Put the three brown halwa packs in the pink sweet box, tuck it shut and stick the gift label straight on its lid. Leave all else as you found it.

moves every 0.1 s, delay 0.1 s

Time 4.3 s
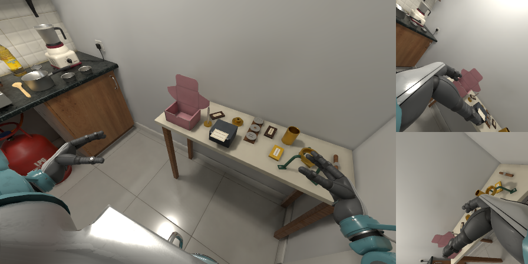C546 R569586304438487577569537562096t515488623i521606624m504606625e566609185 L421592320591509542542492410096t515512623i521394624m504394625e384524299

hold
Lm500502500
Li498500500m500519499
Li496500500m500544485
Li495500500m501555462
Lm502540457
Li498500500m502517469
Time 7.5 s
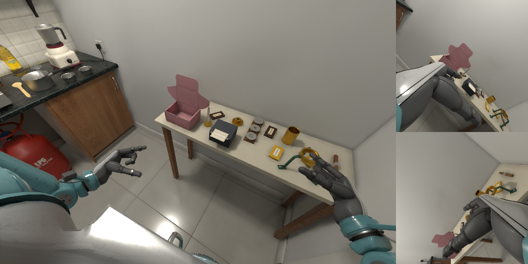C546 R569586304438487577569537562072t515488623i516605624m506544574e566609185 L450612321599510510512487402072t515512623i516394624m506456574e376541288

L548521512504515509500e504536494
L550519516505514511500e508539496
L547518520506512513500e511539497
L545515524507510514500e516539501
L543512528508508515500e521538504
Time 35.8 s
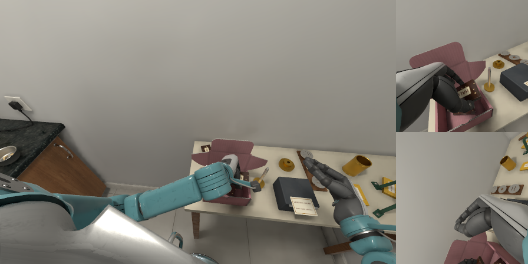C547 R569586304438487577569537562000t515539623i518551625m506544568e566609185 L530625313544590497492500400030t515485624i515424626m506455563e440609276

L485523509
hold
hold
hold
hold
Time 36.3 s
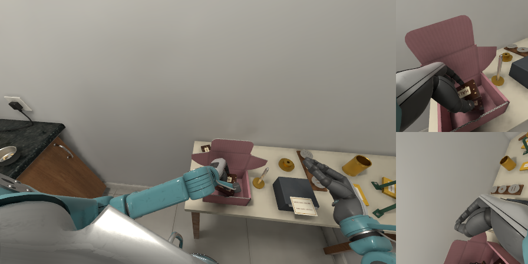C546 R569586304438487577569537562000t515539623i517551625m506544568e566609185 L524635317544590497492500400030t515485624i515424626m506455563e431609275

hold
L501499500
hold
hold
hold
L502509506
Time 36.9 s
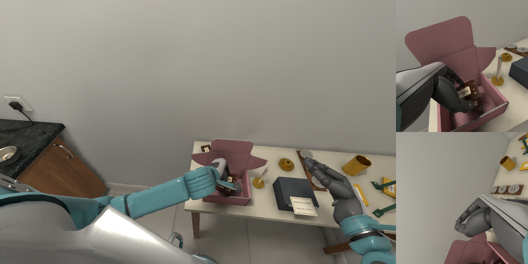C546 R569586304438487577569537562000t515539623i517551625m506544568e566609185 L524635317544590497492500400030t515485624i515424626m506455563e432609275

L504520512
L503528510
L501533504
L500534500e498501496
L500532499
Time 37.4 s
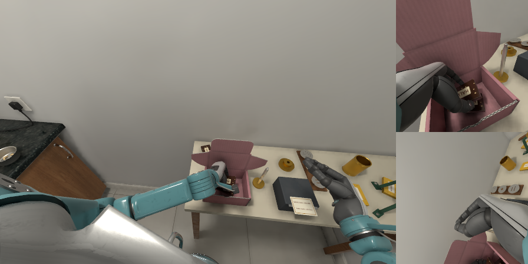C546 R569586304438487577569537562000t515539623i517551625m506544568e566609185 L525647320543590497492500400030t515485624i515424626m506455563e432609274

L500525500
L500519500t502486498
L500510500
hold
hold
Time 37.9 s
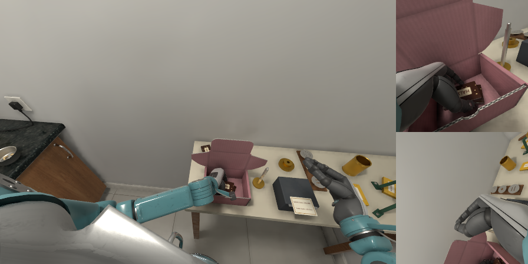C546 R569586304438487577569537562000t515539623i517551625m506544568e566609185 L525658320544590497492500400030t515485624i515424626m506455563e433609273

Lt501489499i500510498
Lt500496500i500504500
Lt500501500i500499500
Lt500501500i501499500
Lt500502500i500498500
Lt500502500i500498500
Lt500505500i500494500m500500502
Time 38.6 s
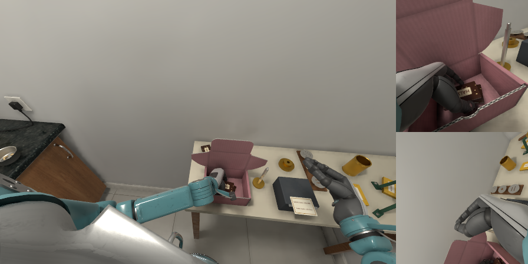C546 R569586304438487577569537562000t515539623i517551625m506544568e566609185 L525658320544590497492500400034t515487625i515422626m506455563e433609273

Lt500508500i500490500m500501505
Lt500506500i500492500m500500506
Lt500503500m500500506
L500497500m500500506
L500479500
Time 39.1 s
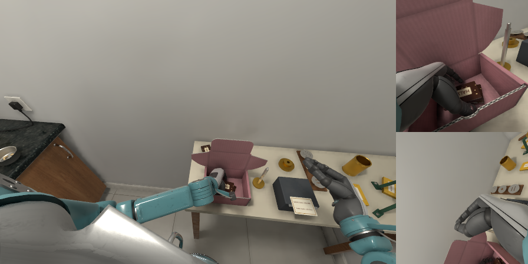C546 R569586304438487577569537562000t515539623i517551625m506544568e566609185 L525657320544590497492500400045t515494625i515412626m506456570e433609273

L500460500500501500500
L500450499e497496513
L500449497500502501500m500500501
L500449491500506502500
L500449486500509502500
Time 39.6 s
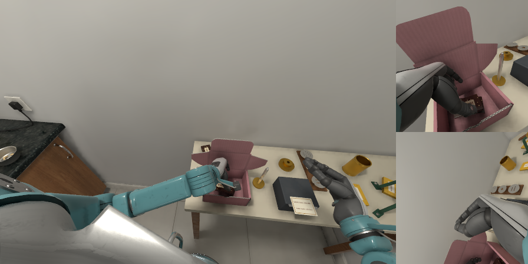C546 R569586304438487577569537562000t515539623i517551625m506544568e566609185 L525635319543590496490500401046t515495625i515412626m506456574e432608277

L499450484500511503500
L499451485501511503500e511492522
L498453488501511503500e513490524
L496456493500511503500e514489525
L494459500500511503500e512487526
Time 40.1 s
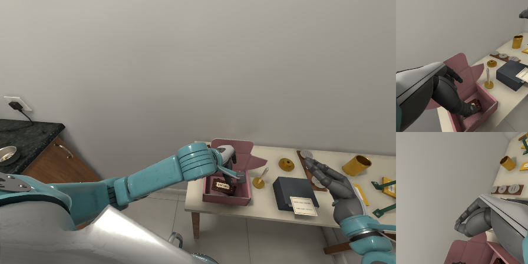C546 R569586304438487577569537562000t515539623i517551625m506544568e566609185 L524609312537592489471501404046t515495625i515412626m506456574e436605287

L490461507501511503500
L485465517501511503500
L482470526501512503500
L480478535502512503500
L479487539502512503500
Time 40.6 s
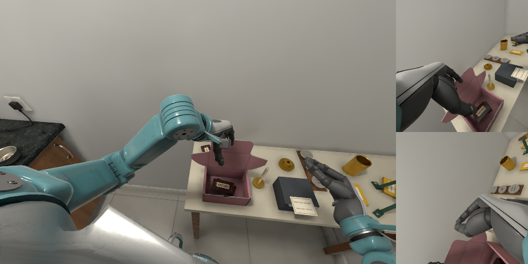C546 R569586304438487577569537562000t515539623i517551625m506544568e566609185 L516591319529595484451500413046t515495625i515412626m506456574e437596301

L482500539502512503500
L486511537502511503500
L491520534502511502500
L494525530502511502500
L497532528503510502500
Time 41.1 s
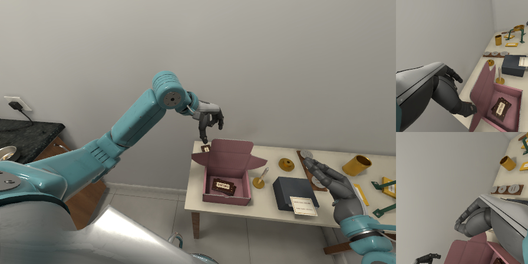C546 R569586304438487577569537562000t515539623i517551625m506544568e566609185 L508595339520596482434500425046t515495625i515412626m506456574e427589306

L498537527503510502500
L499541527503511502500
L500544528503511502500
L501545528503511501500
L501544528503510501500
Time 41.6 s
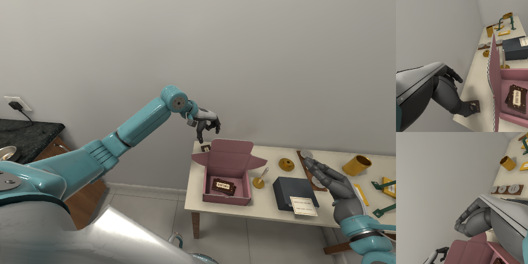C546 R569586304438487577569537562000t515539623i517551625m506544568e566609185 L507616354513598483420500440046t515495625i515412626m506456574e426589306

L501544528503510502500
L501545528503511502500
L500545528504511502500
L499542526504510502500
L499527516
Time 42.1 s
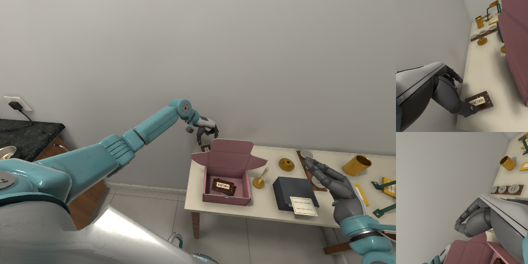C546 R569586304438487577569537562000t515539623i517551625m506544568e566609185 L507639368507599486410500457046t515495625i515412626m506456574e437588309

L500510506501502501500
hold
hold
hold
hold
L499501500
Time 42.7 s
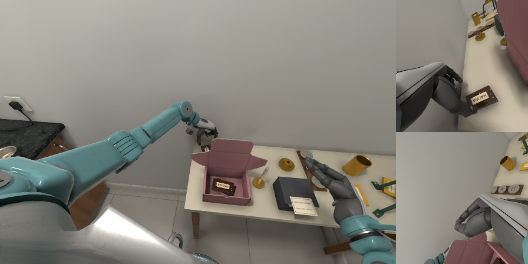C546 R569586304438487577569537562000t515539623i517551625m506544568e566609185 L507644371506599487408500460046t515495625i515412626m506456574e443586311

hold
hold
hold
L501514497499501499500
L501527493498502499500
L502531492498502499500
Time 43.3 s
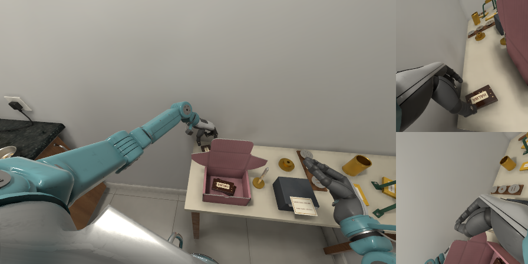C546 R569586304438487577569537562000t515539623i517551625m506544568e566609185 L507646371506599487408500460046t515495625i515412626m506456574e444586311

L502528494498501499500
L501524495499501500500
L501520496
L501511498
L500504500
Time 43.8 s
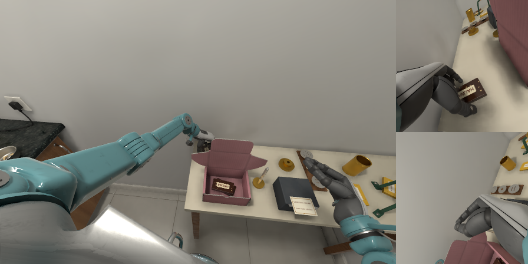C546 R569586304438487577569537562000t515539623i517551625m506544568e566609185 L508660367506598484407500463046t515495625i515412626m506456574e452586310

hold
Lt500494500i500505500m500500499
Lt500489500i500511500m500500497
L500500500t500486500i501513500
Lt500487499i501512499m500500497
